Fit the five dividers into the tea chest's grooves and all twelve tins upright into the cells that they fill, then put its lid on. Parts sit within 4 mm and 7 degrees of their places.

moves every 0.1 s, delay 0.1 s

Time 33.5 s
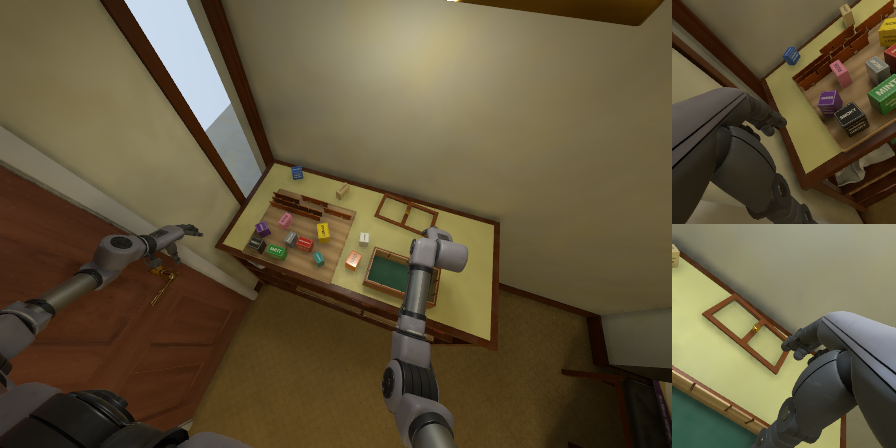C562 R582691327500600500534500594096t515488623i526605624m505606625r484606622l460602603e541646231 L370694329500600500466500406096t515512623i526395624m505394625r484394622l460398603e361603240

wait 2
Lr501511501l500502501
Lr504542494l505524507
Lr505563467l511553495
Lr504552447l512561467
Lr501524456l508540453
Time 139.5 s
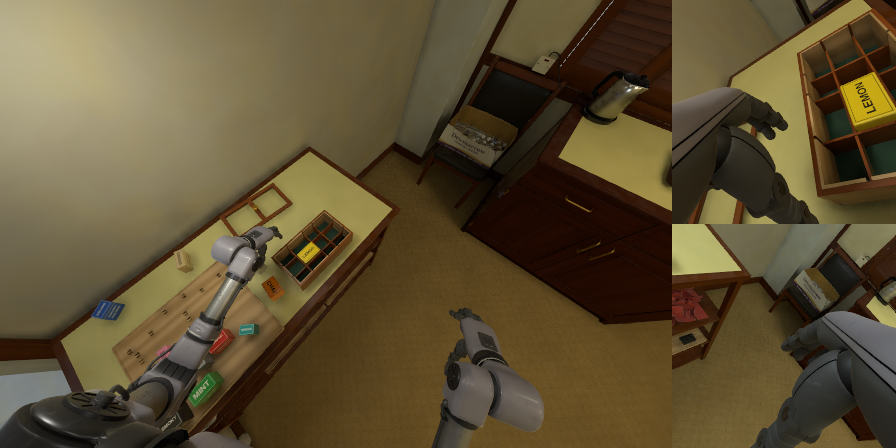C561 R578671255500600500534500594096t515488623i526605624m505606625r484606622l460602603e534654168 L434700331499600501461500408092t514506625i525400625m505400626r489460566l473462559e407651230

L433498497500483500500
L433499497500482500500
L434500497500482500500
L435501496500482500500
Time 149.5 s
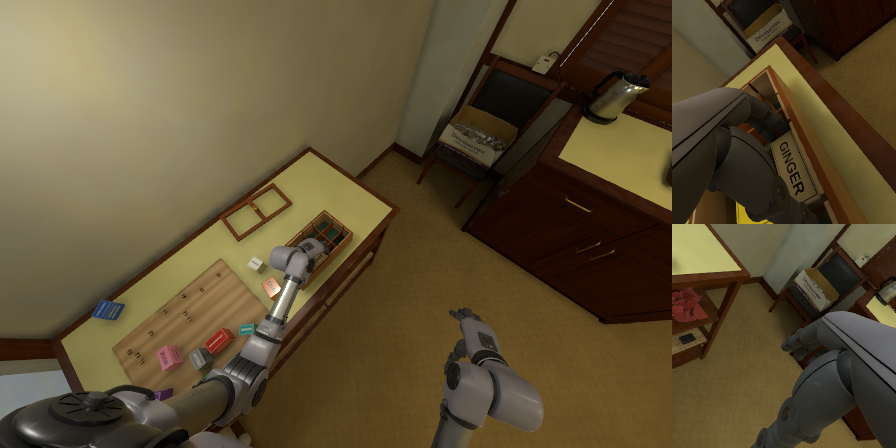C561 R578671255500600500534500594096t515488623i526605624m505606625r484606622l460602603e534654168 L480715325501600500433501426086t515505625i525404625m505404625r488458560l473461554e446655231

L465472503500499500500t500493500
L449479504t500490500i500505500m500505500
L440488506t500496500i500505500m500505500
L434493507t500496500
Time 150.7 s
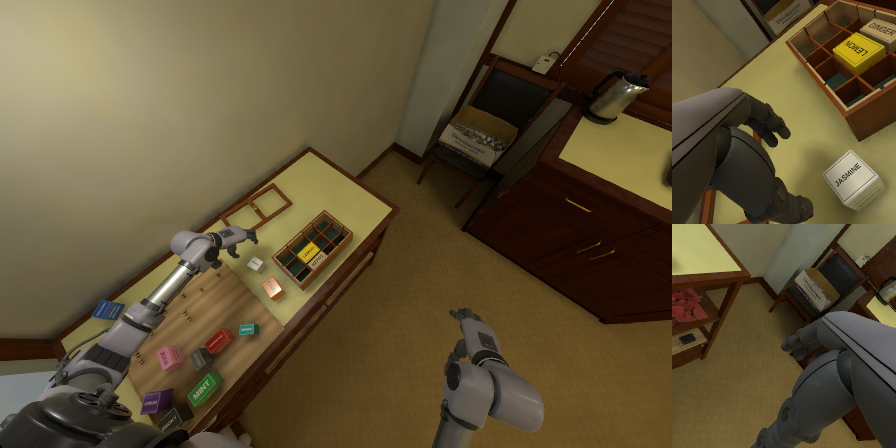C561 R578671255500600500534500594096t515488623i526605624m505606625r484606622l460602603e534654168 L409702332501600500435501424066t515493625i524412626m505412625r489460566l473463559e377632238

L439506505500499501500i500501500
L448505505
L459505504
L472505503
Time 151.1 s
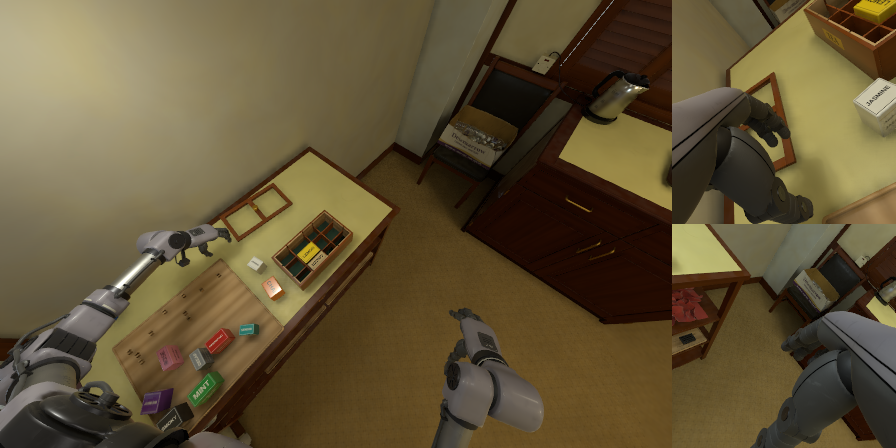C561 R578671255500600500534500594096t515488623i526605624m505606625r484606622l460602603e534654168 L383704334500600500436500423066t515493625i524413626m505412625r489460566l473463559e369621244

L482505501
L491504500
hold
L501500500500499500500
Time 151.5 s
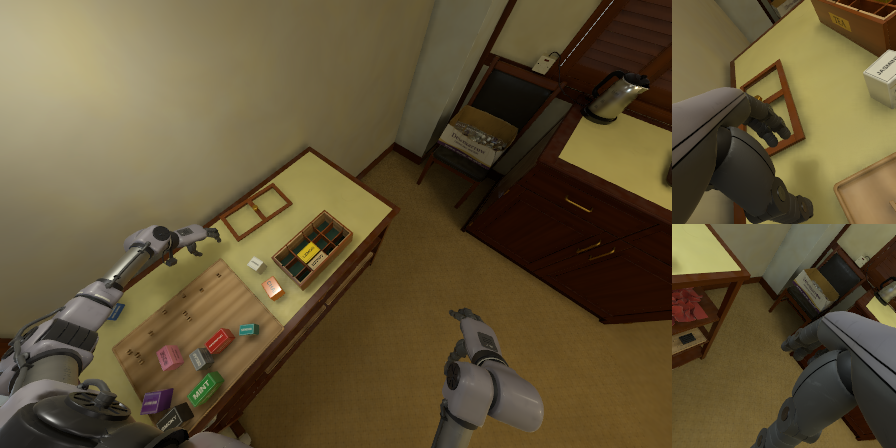C561 R578671255500600500534500594096t515488623i526605624m505606625r484606622l460602603e534654168 L374706335500600500436500423066t515493625i524413626m505412625r489460566l473463559e370620247

hold
L500500500
hold
hold
B500498503
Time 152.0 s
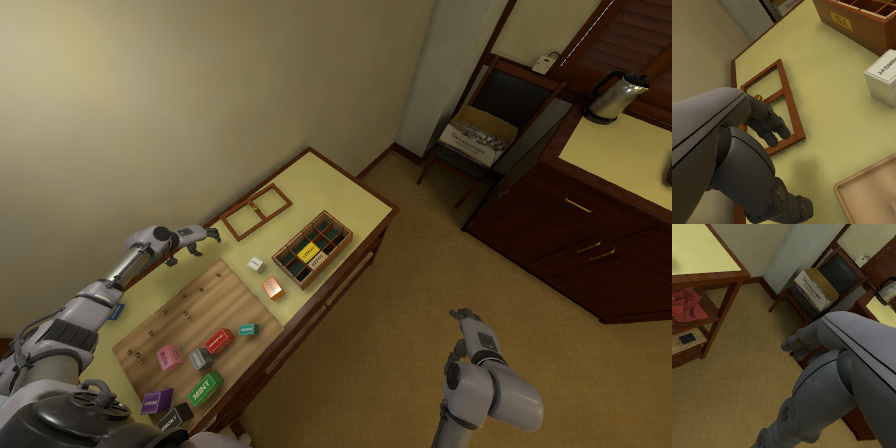C561 R578671255500600500534500594096t515488623i526605624m505606625r484606622l460602603e534654168 L374706335500600500436500423066t515493625i524413626m505412625r489460566l473463559e369620247

B499495511
B499491521
B498486533
B498481544
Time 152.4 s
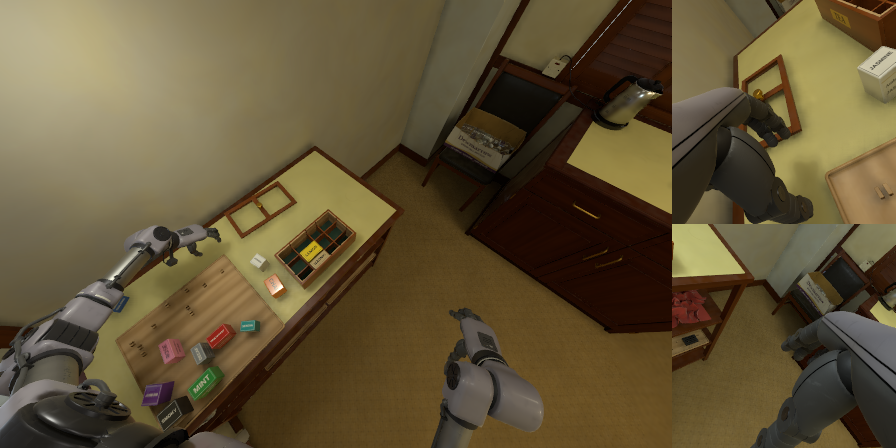C561 R578671257500600500531500595096t515488623i526605624m505606625r484606622l460602603e536654169 L372706331500600500439500421066t515493625i524413626m505412625r489460566l473463559e370620243

B498476553
B498473561
B497470568
B497468573
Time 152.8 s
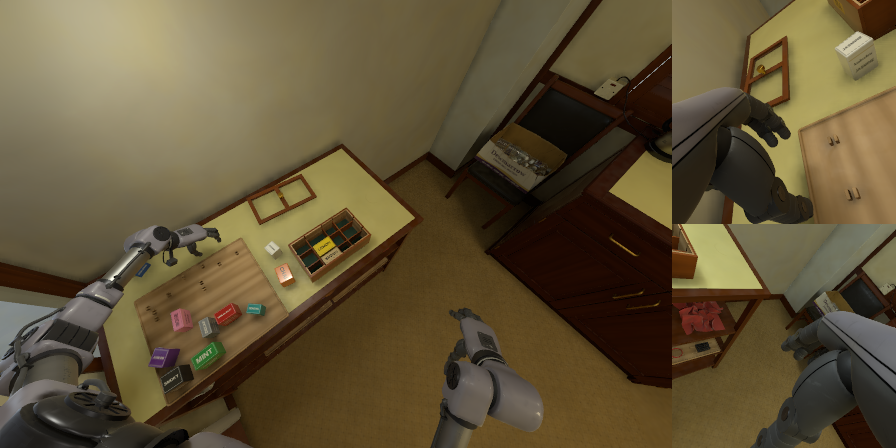C562 R581668260500600500529500596096t515488623i526605624m505606625r484606622l460602603e541651171 L373703329500600500441500419066t515493625i524413626m505412625r489460566l473463559e373617241

B497466577
B498465579
B498466577
B498467577
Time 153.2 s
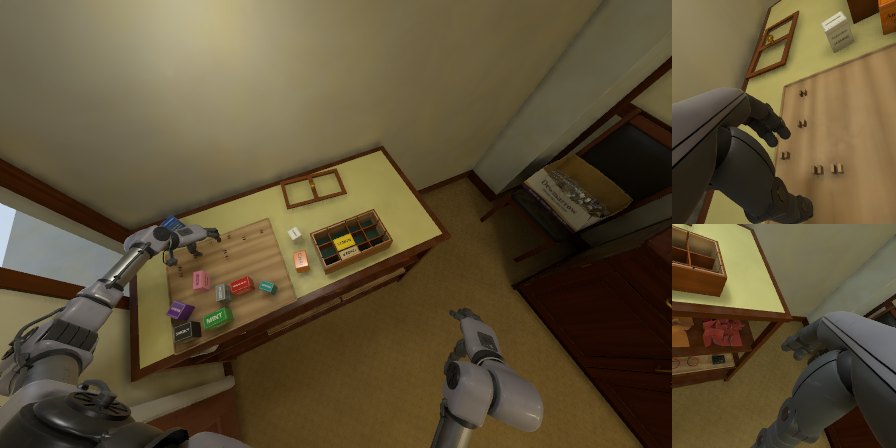C562 R580676254500600500532500595096t515488623i526605624m505606625r484606622l460602603e535658166 L375711329500600500438501421066t515493625i524413626m505412625r489460566l473463559e372625246

B498468574
B498470568
B497473561
B497476555
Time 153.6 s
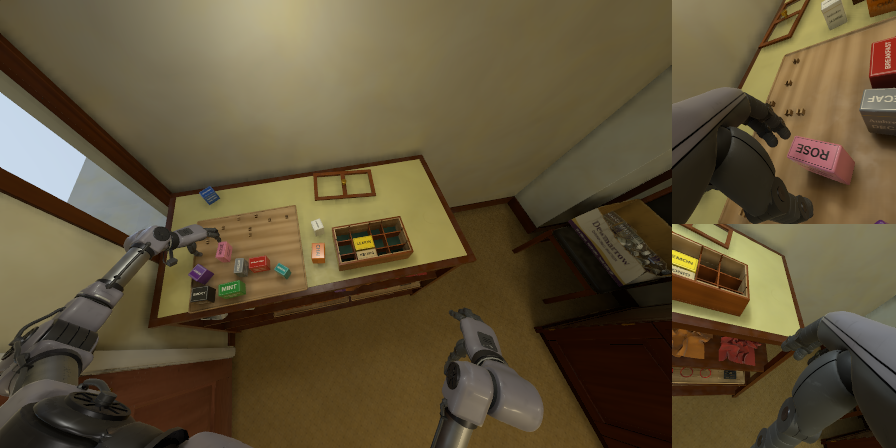C562 R579670259500600500530500596096t515488623i526605624m505606625r484606622l460602603e539652170 L372705329500600501440501420066t515493625i524413626m505412625r489460566l473463559e371619241

B498480545
B499485534
B499490523
B499495511
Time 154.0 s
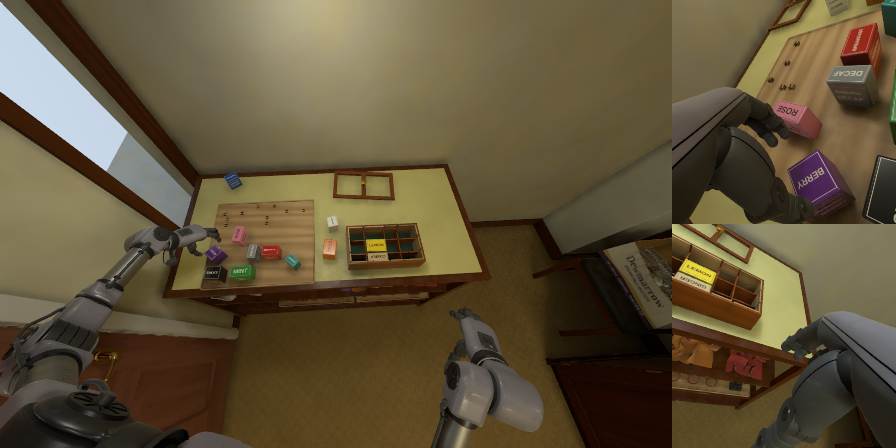C562 R581670260500600500533500594096t515488623i526605624m505606625r484606622l460602603e537653172 L377705337500600501437501422066t515493625i524413626m505412625r489460566l473463559e373619249

hold
hold
hold
hold
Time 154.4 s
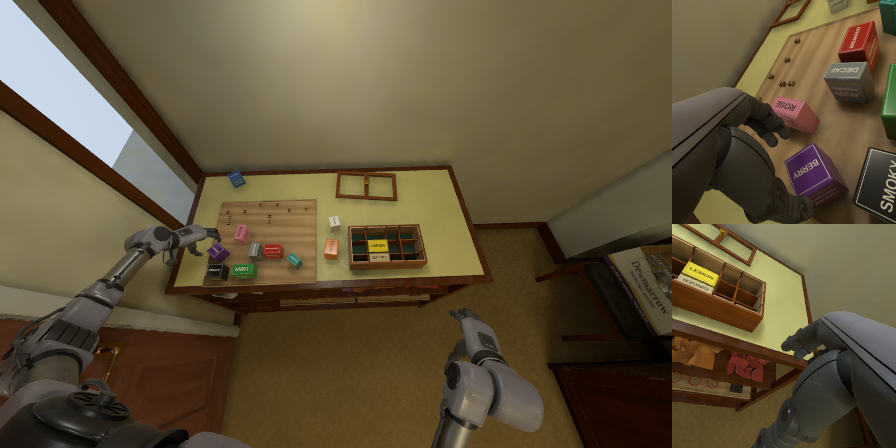C562 R582664258500600500534500594096t515488623i526605624m505606625r484606622l460602603e538646170 L378699337500600501437500423066t515493625i524413626m505412625r489460566l473463559e373613249

hold
L502503501
L504506501
L505510501
L503513501
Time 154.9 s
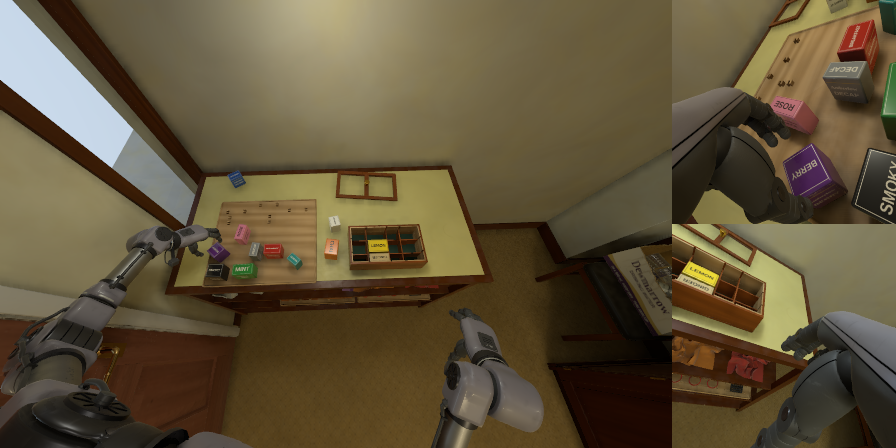C562 R582664258500600500534500594096t515488623i526605624m505606625r484606622l460602603e538646170 L379701337500600500437500423066t515493625i524413626m505412625r489460566l473463559e376615250

L502515501
L501514500t500499500i500501500m500502500
L500512500t500496500i500504500m500505500
L499510500
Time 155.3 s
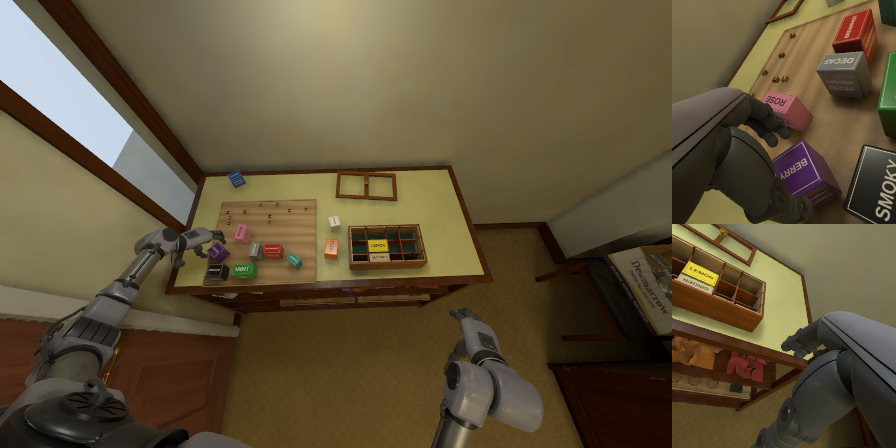C562 R582664258500600500534500594096t515488623i526605624m505606625r484606622l460602603e538646170 L380706338500600500436501423066t515493625i524413626m505412625r489460566l473463559e379619252

L500507500t500496500i500504500m500505500
L500503500t500496500i500504500m500505500
Lt500496500i500505500m500505500
Lt500496500i500505500m500505500
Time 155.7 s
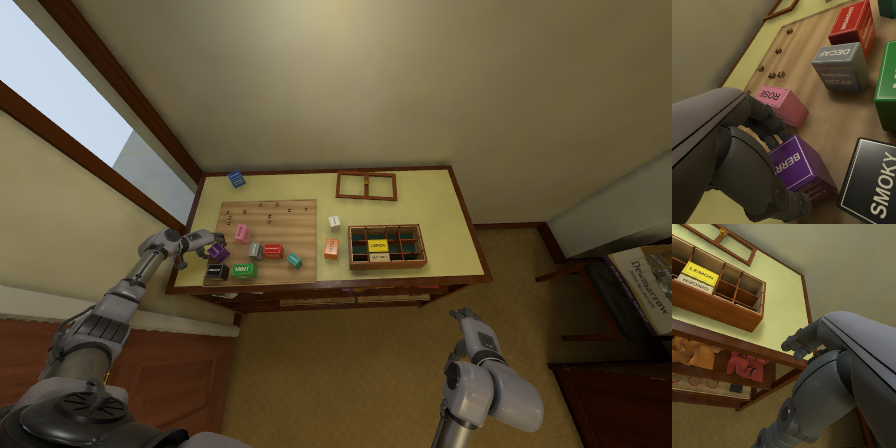C562 R582664258500600500534500594096t515488623i526605624m505606625r484606622l460602603e538646170 L380709338500600500436500423054t515488625i524419626m505419625r489460566l473463559e382620253

L500500500t500501500i500505500m500501500
Lt500498500i500501500m500501500
Lt500490499i500503499m500504499r500500498l500500499
Lt501483498i500506499m500507498r500500497l500500497
L500498500t501482497i499508499m500508498
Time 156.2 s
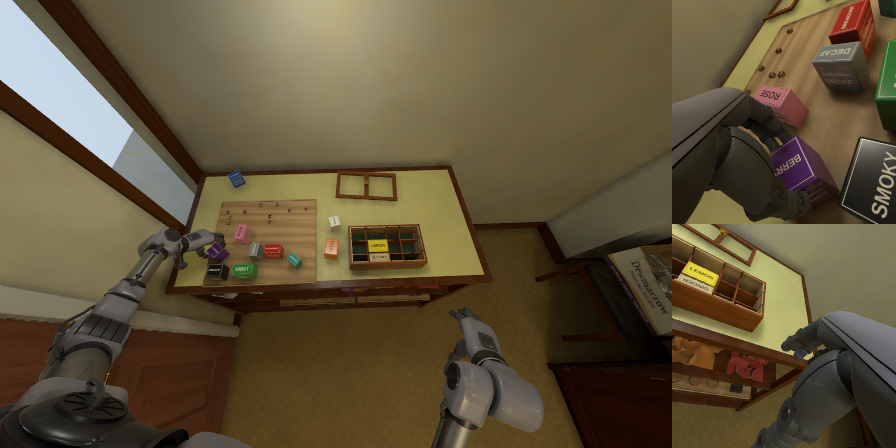C562 R582664258500600500534500594096t515488623i526605624m505606625r484606622l460602603e538646170 L380709338500600500437500423050t515486624i523421625m505422625r489459565l473463558e382620253

L500489500t501482497i499510499m500510498r500500497
L500478500r500500497l500500498
L501466501l500500498
L506457502500498500500r500500497l500500498
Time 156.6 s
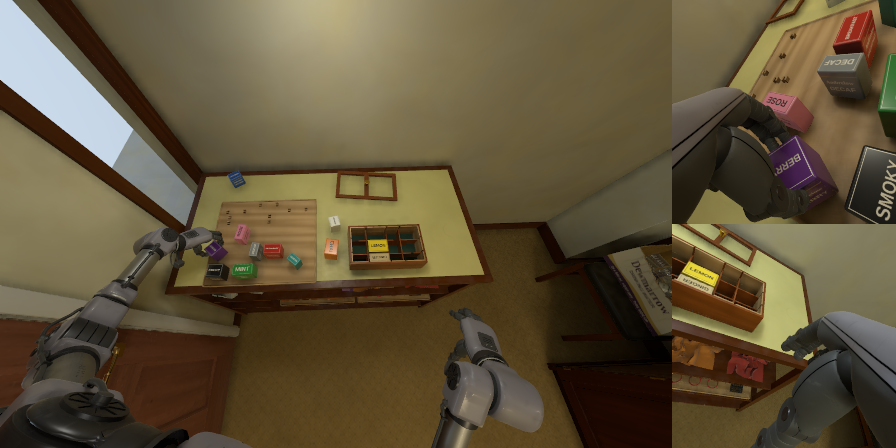C562 R582664258500600500534500594096t515488623i526605624m505606625r484606622l460602603e538646170 L380700338500600501437500423049t515486624i523422625m505422625r489459561l473463555e375615250

L522457506500493500500t502482497l500499498
L539463509500488499500
L552477511500484499500r500499497l500499498
L558487513500481499500
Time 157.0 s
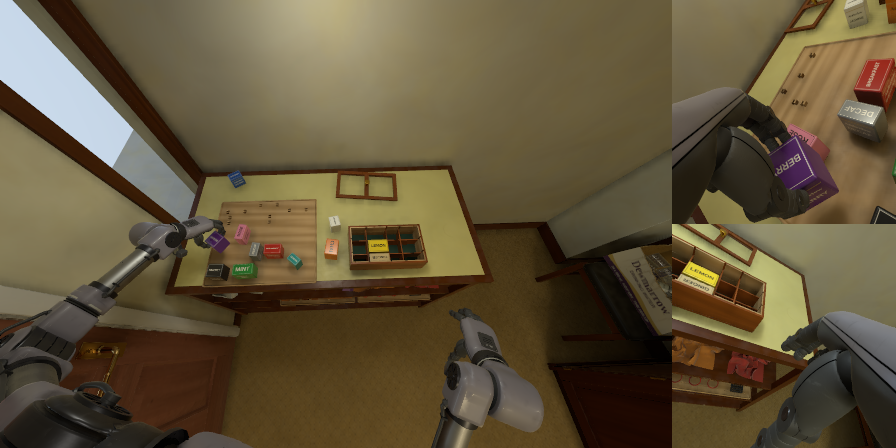C562 R582664258500600500534500594096t515488623i526605624m505606625r484606622l460602603e538646170 L391686341499600500447500415049t515486624i523422625m505422625r488459559l473462553e369608246

L562493515500480499500
L562495517501479500500r500499499l500499499
L560497516501480500500
L560498515500480500500
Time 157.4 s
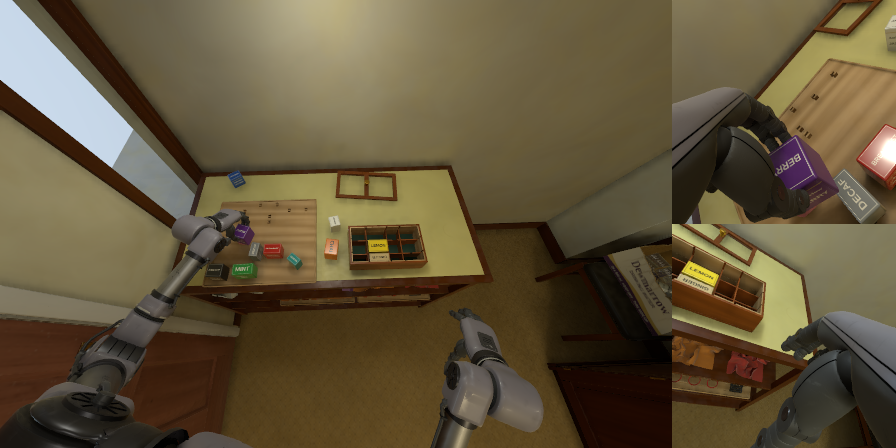C562 R582664258500600500534500594096t515488623i526605624m505606625r484606622l460602603e537646171 L421682348500600501478501403049t515486624i523422625m505422625r488458556l472461552e396635244

L559500515500481500500
L562502516500480500500
L562504515500480501500
L562505515500480501500
